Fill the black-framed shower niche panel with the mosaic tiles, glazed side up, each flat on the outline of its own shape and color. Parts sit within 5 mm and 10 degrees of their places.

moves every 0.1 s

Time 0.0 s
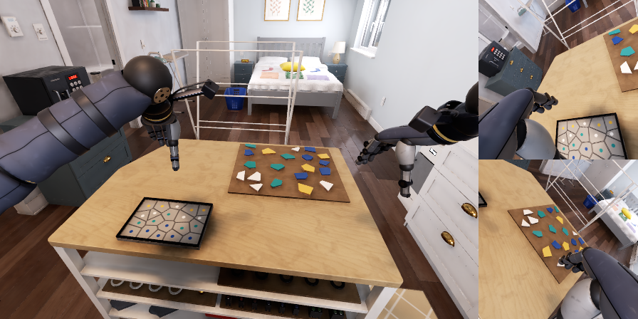C532 R576573344499600500474499597096t515488623i521606624m504606625r487607622l472604602e625529258 L460570367499600501528501404096t515512623i521394624m504394625r487393622l472396602e409553297 E483533

R498501503 L499502502
B502500495
B507500485
B512500471
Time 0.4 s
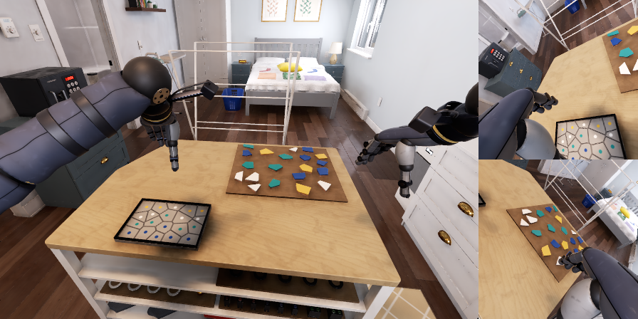C532 R576572344499600501474499597096t515488623i521606624m504606625r487607622l472604602e625529260 L460570367499600501528501404096t515512623i521394624m504394625r487393622l472396602e408553296 E483533

R499501505 L502502505 B517499459
B521499450
R500501503 B525499443
L501501502 B527498435
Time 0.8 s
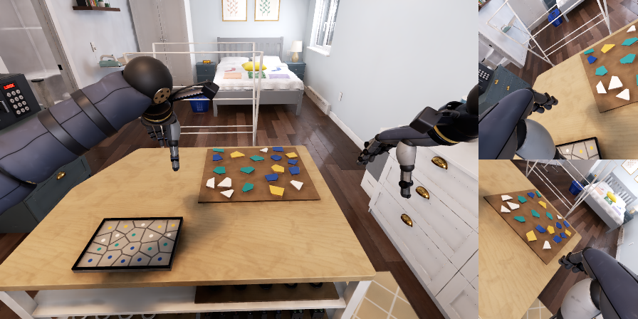C532 R576573344499600500474499597096t515488623i521606624m504606625r487607622l472604602e625529260 L460570367499600501528501404096t515512623i521394624m504394625r487393622l472396602e407553293 E483533

B529498428
R499500503 L502501503 B531498425
B532498424
B534498425
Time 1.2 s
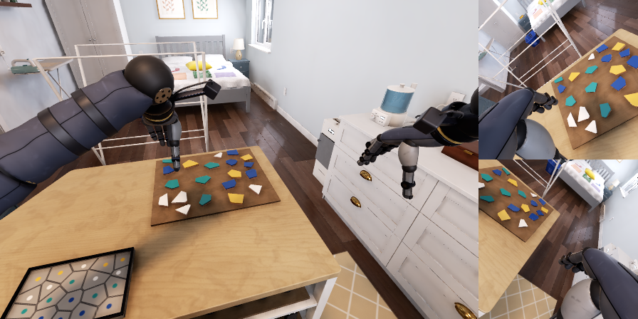C533 R577573342499600500474500597096t515488623i521606624m504606625r487607622l472604602e626529254 L461571364500600500528500404096t515512623i521394624m504394625r487393622l472396602e409553288 E483533

R502500496 L502500496 B533498429
R504499491 B529499432
B524499439
B520499447
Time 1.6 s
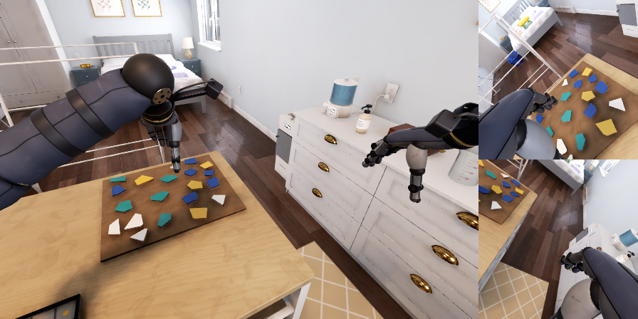C533 R578572339499600501474499596096t515488623i521606624m504606625r487607622l472604602e626528249 L462570361499600501527501404096t515512623i521394624m504394625r487393622l472396602e407553289 E483533

L498502501 B516499459
L496504503 B511500472
R497502501 B506500486
R498500498 L498500497 B502500498
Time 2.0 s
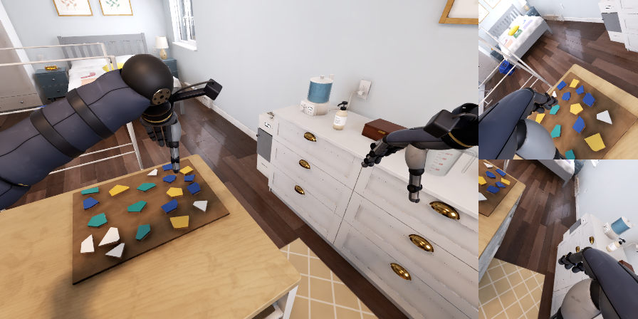C533 R578573339499600500474500596096t515488623i521606624m504606625r487607622l472604602e627528246 L462571361499600500527501404096t515512623i521394624m504394625r487393622l472396602e409553290 E483533

B500500507
L499500499 B500500515
B500500522
L498502501 B500500529
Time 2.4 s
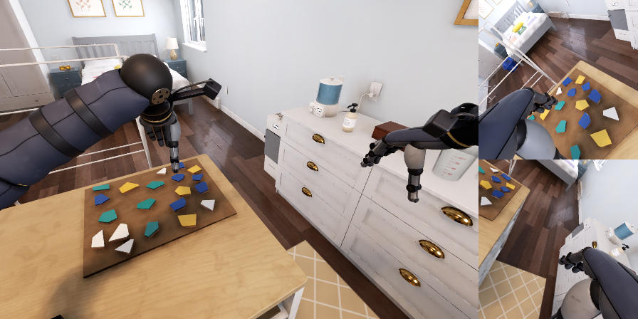C533 R578573339499600500474499596096t515488623i521606624m504606625r487607622l472604602e627528245 L462571361499600501527501404096t515512623i521394624m504394625r487393622l472396602e409553291 E483533

R499501500 B500500536
B500500542
B500500547
R499501500 B500500553
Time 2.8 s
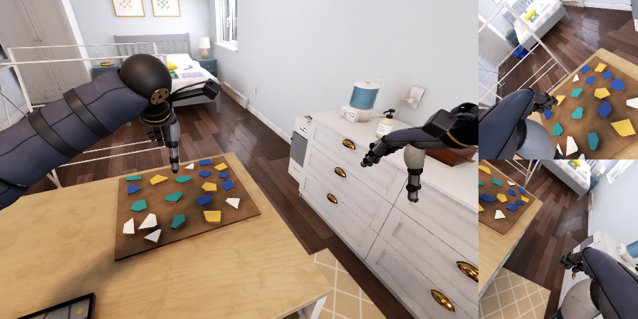C533 R577573339499600500474499596096t515488623i521606624m504606625r487607622l472604602e627528245 L461571361499600501527501404096t515512623i521394624m504394625r487393622l472396602e410553293 E483533

B500500559
R499501500 L499501500 B500500564
L498501499 B500500568
B500500572
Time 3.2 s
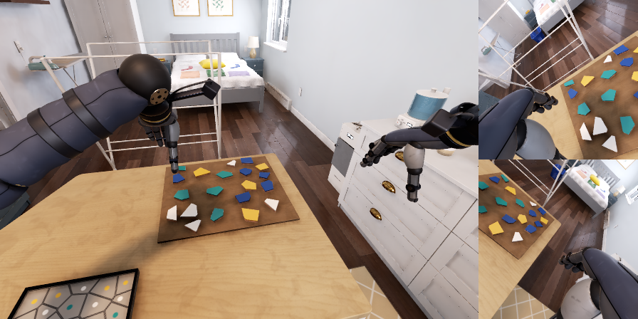C533 R577573339499600500474499596096t515488623i521606624m504606625r487607622l472604602e628528244 L461571361499600501528501404096t515512623i521394624m504394625r487393622l472396602e410553293 E483533

R499501500 B500500576
B500500579
B499500581
B499500583
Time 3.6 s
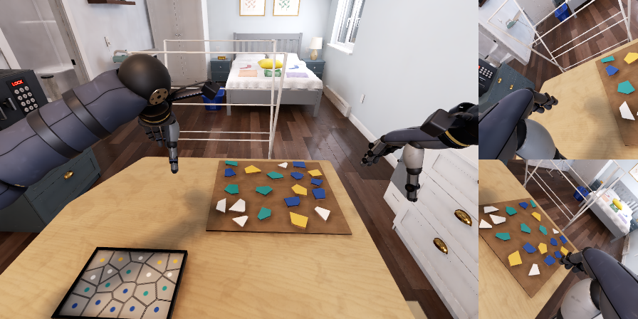C533 R577573339499600500474500596096t515488623i521606624m504606625r487607622l472604602e628528243 L461571361499600501527501404096t515512623i521394624m504394625r487393622l472396602e411553293 E483533

B500500584
B500500585
B500500585
B500500585
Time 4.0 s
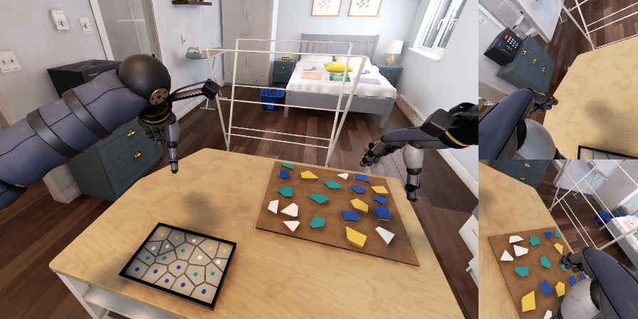C533 R577573339499600500474500596096t515488623i521606624m504606625r487607622l472604602e628528243 L461571361499600501527501404096t515512623i521394624m504394625r487393622l472396602e411553293 E483533

B500500583
B500500581
B500500579
B500500576
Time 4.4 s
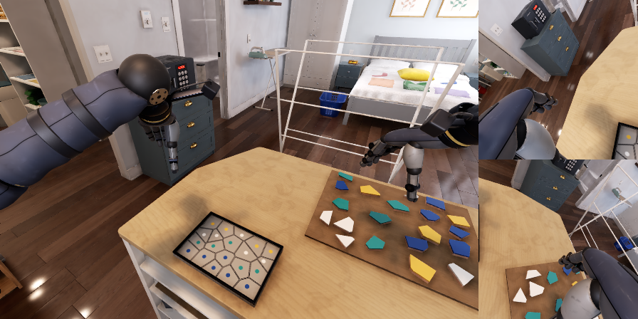C533 R577573339499600500474500596096t515488623i521606624m504606625r487607622l472604602e628528244 L461571361500600501527501404096t515512623i521394624m504394625r487393622l472396602e410553293 E483533

B500500572
B500500568
B500500563
B500500558
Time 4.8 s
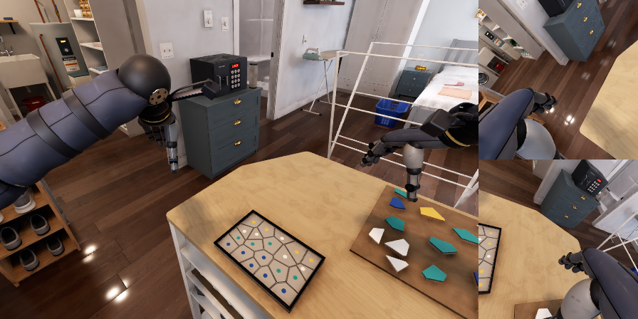C533 R577573339499600500474500596096t515488623i521606624m504606625r487607622l472604602e628528245 L461571361500600501527501404096t515512623i521394624m504394625r487393622l472396602e410553292 E483533

B500500553
R501501499 L501501500 B500500547
B500500540
B500500534
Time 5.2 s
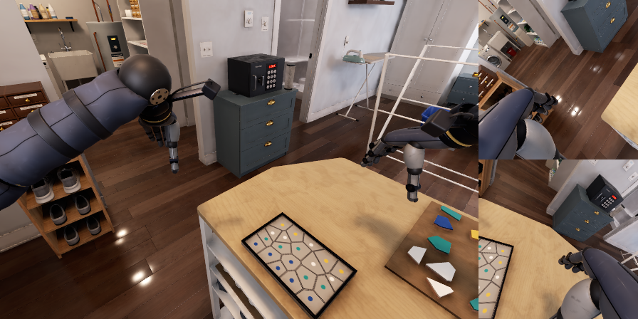C533 R577572339499600500474500596096t515488623i521606624m504606625r487607622l472604602e627528246 L461571361500600501527501404096t515512623i521394624m504394625r487393622l472396602e409553292 E483533

B500500527
L501501500 B500500520
R501501499 B500500513
R502501499 L501501500
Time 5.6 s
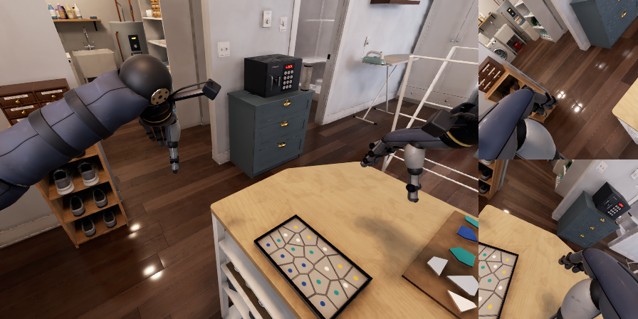C533 R578572339499600500474500596096t515488623i521606624m504606625r487607622l472604602e627528247 L462571361500600501527501404096t515512623i521394624m504394625r487393622l472396602e409553291 E483533

hold
hold
hold
L500501500
hold
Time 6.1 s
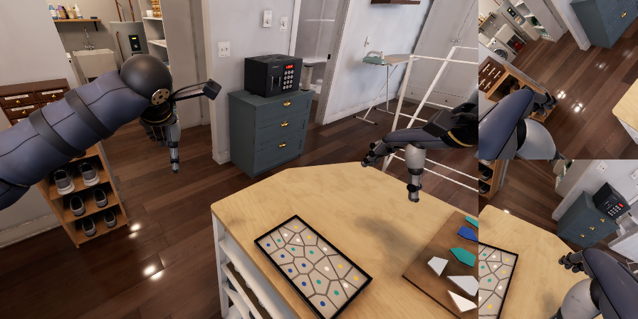C533 R578572339499600500474499596096t515488623i521606624m504606625r487607622l472604602e627528247 L462571361499600501528501404096t515512623i521394624m504394625r487393622l472396602e409553291 E483533

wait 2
R500505500e500503500 L500505500e501501500
R500513500e500511500 L500513500e501509500
R500521500e500518500 L500521500e501516500
R500524500e500521500 L500524500e500519500
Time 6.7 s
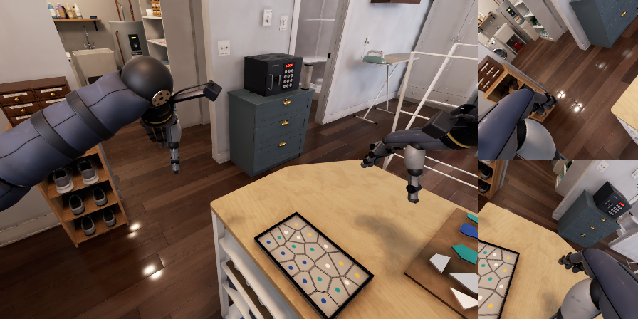C533 R578573339499600500474499596096t515488623i521606624m504606625r487607622l472604602e627528247 L462571362499600501527501404096t515512623i521394624m504394625r487393622l472396602e409553291 E483533

R500523500e500520500 L499523500e500519500
R500518499e499519500 L499518499e501515500
R500509499e499512500 L500509499e502507500
hold
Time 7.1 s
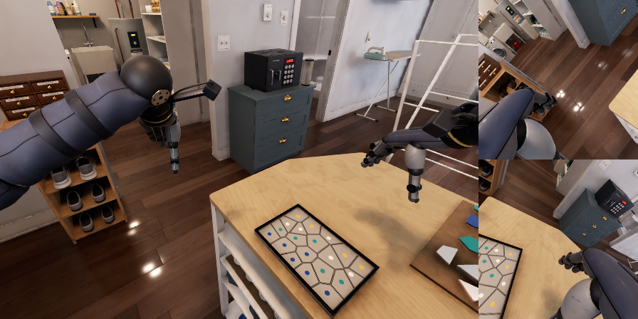C533 R578572339499600500474499596096t515488623i521606624m504606625r487607622l472604602e627528247 L462571361499600501528501404096t515512623i521394624m504394625r487393622l472396602e409552291 E483533

hold
hold
hold
hold
E487503
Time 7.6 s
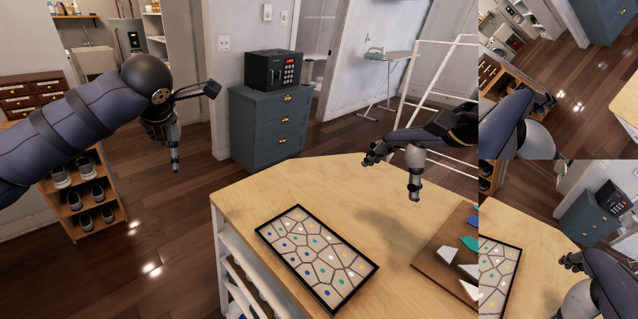C533 R578572339499600500474499596096t515488623i521606624m504606625r487607622l472604602e627528247 L462571361499600501527501404096t515512623i521394624m504394625r487393622l472396602e409553291 E483533

E460510
E425518
E396526
E379530
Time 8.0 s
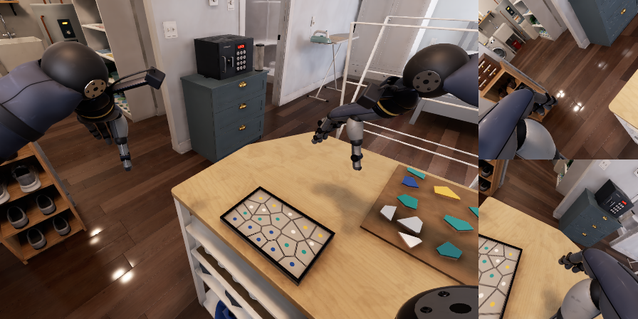C537 R547571356499600500450499587096t515488623i521606624m504606625r487607622l472604602e617527279 L429569348499600500551501414096t515512623i521394624m504394625r487393622l472396602e395551267 E469537

E379530
E396525
E429517
hold
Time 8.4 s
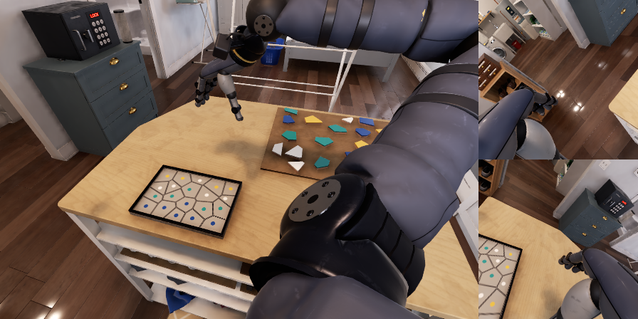C543 R484568365499600500417499555096t515488623i521606624m504606625r487607622l472604602e581524328 L381567306499600500584501446096t515512623i521394624m504394625r487393622l472396602e388548217 E442543

hold
hold
hold
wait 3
Rm500498500
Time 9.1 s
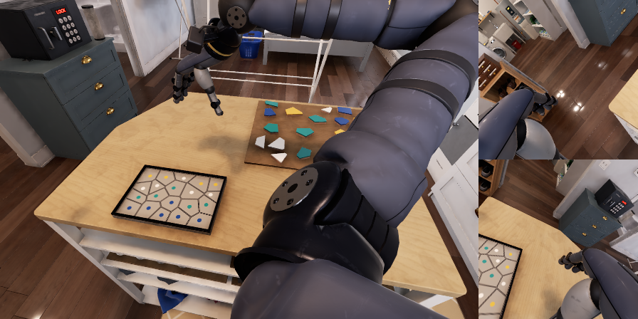C544 R476568364499600500414499551096t515488623i521606624m504606625r487607622l472604602e576524333 L377566299499600500587501450096t515512623i521394624m504394625r487393622l472396602e389548212 E439544

Ri498500500m500481499r500489501l500498501
Ri496500500m500456485r500458494l502476507
Ri495500500m502446462r502437467l506446496
Rm502461457r503451448l507440468
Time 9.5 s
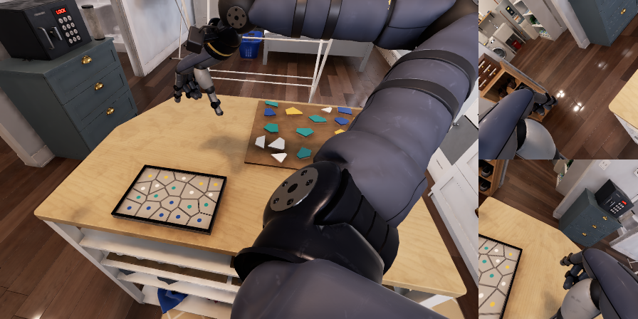C544 R476568364499600500414499551075t515488623i517605624m505552598r489549601l476561605e576524333 L377566299499600500587501450096t515512623i521394624m504394625r487393622l472396602e389548212 E439544

Ri498500500m502484470r502479458l505463455
Rl501490466
Rm500499494
Rt500501500i500499500m500500496r500501495l500501494
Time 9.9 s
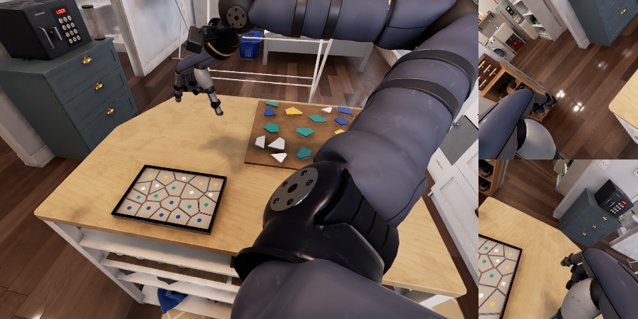C544 R476568364499600500414499551071t515488623i515605624m506544576r490540570l478538562e576524333 L377566299499600500587501450096t515512623i521394624m504394625r487393622l472396602e389548212 E439544

R503504500t500509501i500491501m500500497
R507508501500500499500t500514501i500488501
R515516503t500514499i500485495
R524524506t500512493i500486489
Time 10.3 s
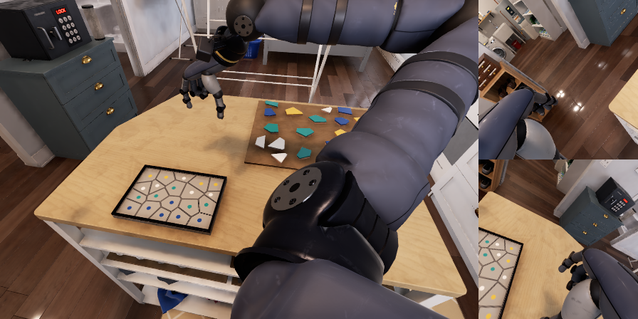C544 R481573365500600499414500551047t515504623i515588622m506544574r490540566l478539560e578524331 L377566299499600500587501450096t515512623i521394624m504394625r487393622l472396602e389548212 E439544

R535531508501499500500t500513485i500487483
R544536510t501512491i500495498
R548537511500499500500t500513497i501490498m500500497r500500498l501501498
R549536511t500501495i500499496m500499500r500499500l501500500
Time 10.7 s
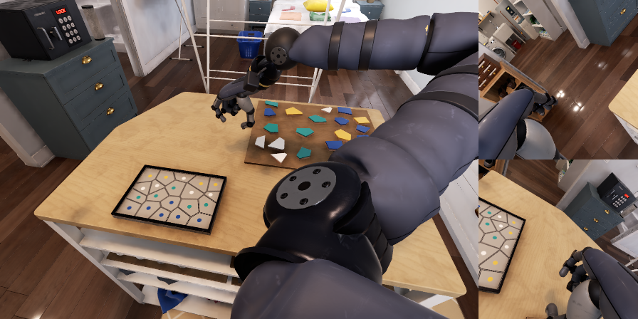C544 R500587369500600500413500549024t516519613i516575613m506544573r490540565l479539559e587526319 L377566299499600500587501450096t515512623i521394624m504394625r487393622l472396602e389548212 E439544

R548533511t500505496i501494496m500500499r500500499l500500499
R548529511500499500500t501512495i502489497m500500497r500500497l500500498
R549525511t500498500i500500498m500500501r500500501l500500501
R549522511500499499500t500492498i499508498r500500502
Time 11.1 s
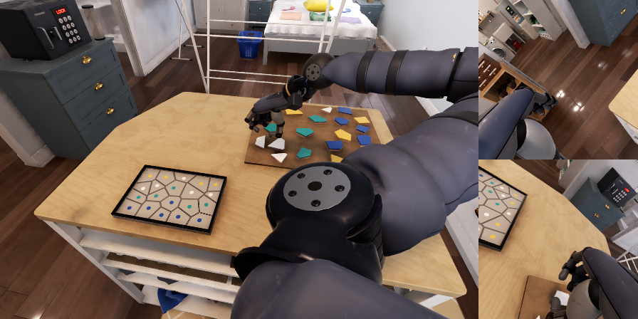C544 R521599374499600500413499549019t516523609i517571608m506543573r490540565l479539559e595533309 L377566299499600500587501450096t515512623i521394624m504394625r487393622l472396602e389548212 E439544

R549519511r500500502
R548517511500499499500
R547514511
R545511511500499499500
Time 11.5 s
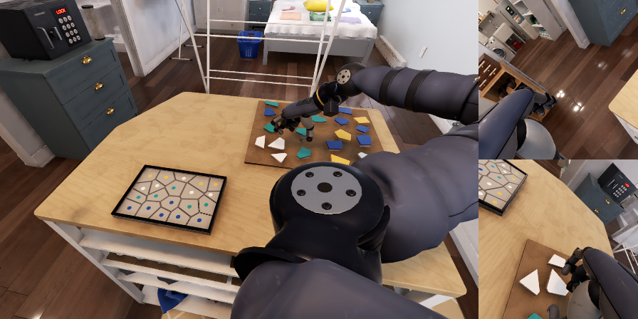C544 R542605378500600500412500548030t516515607i516578608m506543574r490540566l479539560e600541302 L377566299499600500587501450096t515512623i521394624m504394625r487393622l472396602e389548212 E439544

R539508509
R530506507500499500500
R520505505
R511504503
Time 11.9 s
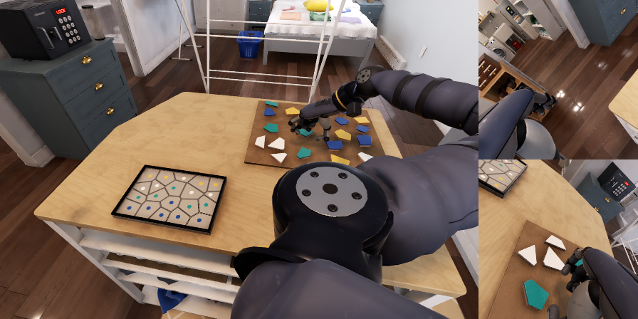C544 R553608381499600500412500547030t516515607i516578608m506543574r490540566l479539560e601546299 L377566299499600500587501450096t515512623i521394624m504394625r487393622l472396602e389548212 E439544

R505503501
hold
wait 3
R500502500
R499502500
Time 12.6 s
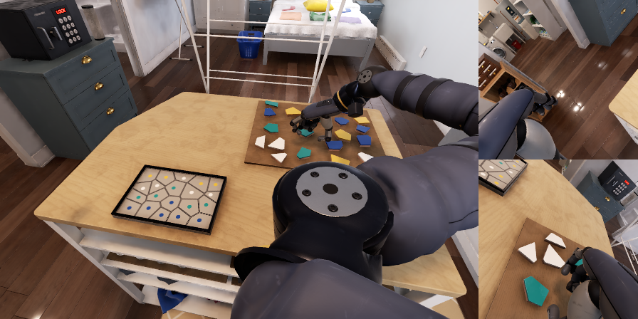C544 R554608381500600500412500547030t516515607i516578608m506543574r490540566l479539560e601547299 L377566299499600500587501450096t515512623i521394624m504394625r487393622l472396602e389548212 E439544

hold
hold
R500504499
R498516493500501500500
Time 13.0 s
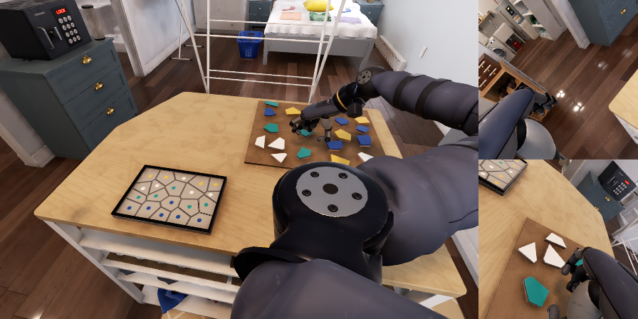C544 R554609381500600500412500547030t516515607i516578608m506543574r490540566l479539560e601547299 L377566299499600500587501450096t515512623i521394624m504394625r487393622l472396602e389548212 E439544

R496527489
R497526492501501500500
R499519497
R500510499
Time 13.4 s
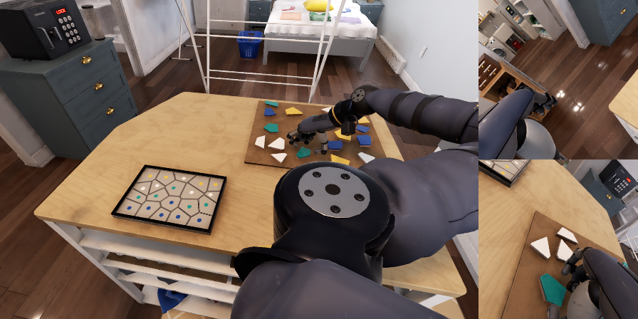C544 R553618378500600500412500548030t516515607i516578608m506543574r490540566l479539560e602550298 L377566299499600500587501450096t515512623i521394624m504394625r487393622l472396602e389548212 E439544

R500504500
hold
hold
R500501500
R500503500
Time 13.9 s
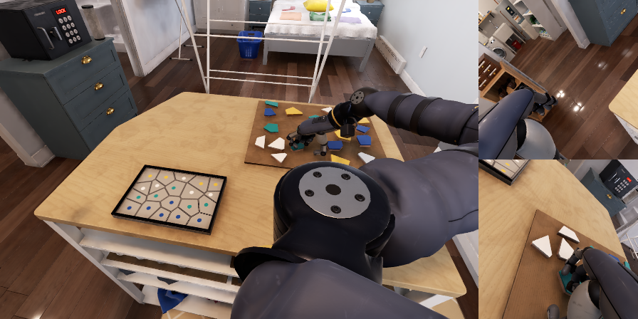C544 R553619378500600500412500548030t516515607i516578608m506543574r490540566l479539560e602550298 L377566299499600500587501450096t515512623i521394624m504394625r487393622l472396602e389548212 E439544

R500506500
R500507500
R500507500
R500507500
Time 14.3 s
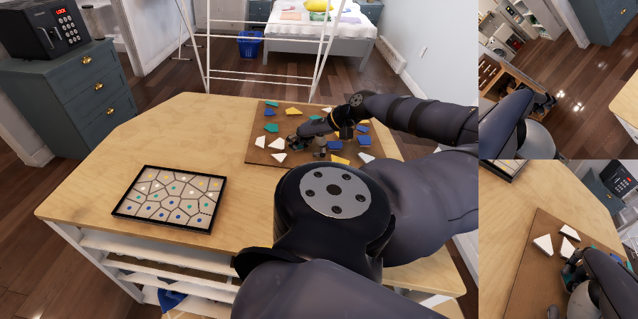C544 R552621378500600501412499548030t516515607i516578607m506543574r490540566l479539560e602551298 L377566299499600500587501450096t515512623i521394624m504394625r487393622l472396602e389548212 E439544

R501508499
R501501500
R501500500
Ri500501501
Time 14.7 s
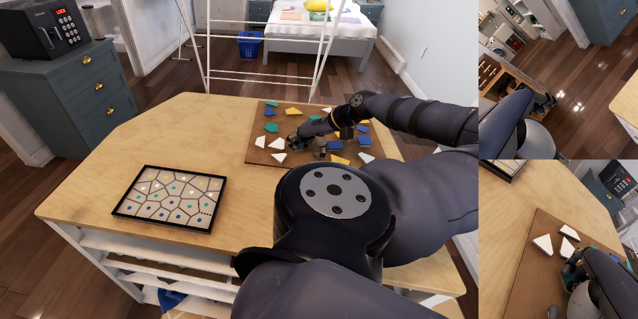C544 R553621378499600501412499548030t516515607i516578607m506543574r490540566l479539560e602551298 L377566299499600500587501450096t515512623i521394624m504394625r487393622l472396602e389548212 E439544

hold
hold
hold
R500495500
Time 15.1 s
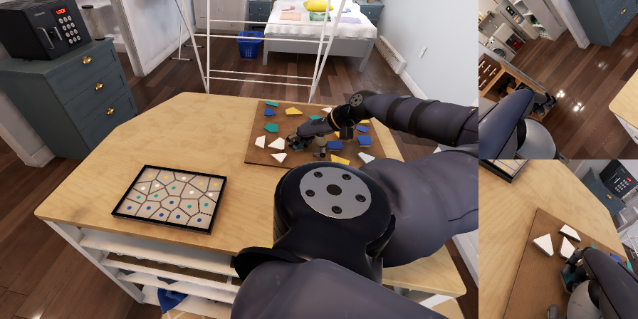C544 R553621378500600501412499548030t516515607i516578607m506543574r490540566l479539560e602551298 L377566299499600500587501450096t515512623i521394624m504394625r487393622l472396602e389548212 E439544

R500487500
R500481503
R500478507
R501481514
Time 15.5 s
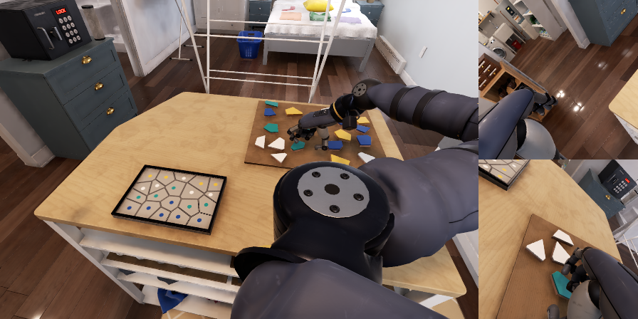C544 R553613379500600501412500548030t516515607i516579608m506543574r490540566l479539560e602548298 L377566299499600500587501450096t515512623i521394624m504394625r487393622l472396602e389548212 E439544

R501485520
R501491521
R501496519
R501499512i500499500
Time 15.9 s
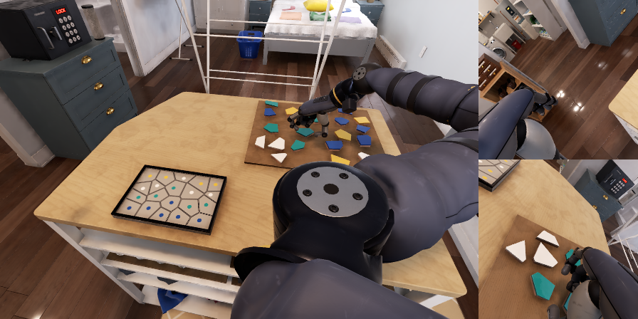C544 R553608387500600500412500548030t516515607i516579608m506543574r490540566l479539560e600548305 L377566299499600500587501450096t515512623i521394624m504394625r487393622l472396602e389548212 E439544

R500500506
hold
hold
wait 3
R501501500
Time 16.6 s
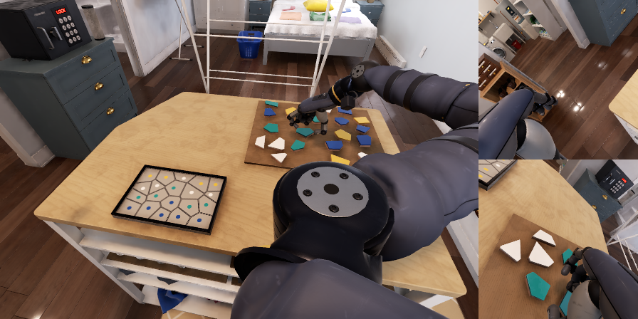C544 R553608389500600500412500548030t516515607i516578608m506543574r490540566l479539560e599548306 L377566299499600500587501450096t515512623i521394624m504394625r487393622l472396602e389548212 E439544

hold
hold
hold
R492517496500499500500
